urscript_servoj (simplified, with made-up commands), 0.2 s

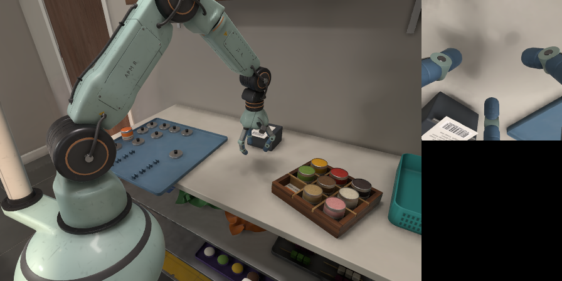R joints 27 34 99 4 41 -125, 459 -237 117, 2 0 -100, -8 100 0, 67, tips 0 -41 146, 36 21 146, -36 21 146. Torso joints 307. Base. Camera -316 -475 605, 77 41 -49, 44 -90 -6
servoj([0.4713, 0.5995, 1.7265, 0.0761, 0.7161, -2.1794])
rq_move(135)
set_thumb([0.000, -0.041, 0.146])
set_index([0.036, 0.021, 0.146])
set_middle([-0.036, 0.021, 0.146])
set_torso([0.307])
set_base([0.000, 0.000, 0.0000])

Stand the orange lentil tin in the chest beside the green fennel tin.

servoj([0.3761, 0.5599, 1.8002, 0.0720, 0.6818, -2.0841])
rq_move(134)
set_middle([-0.036, 0.021, 0.147])
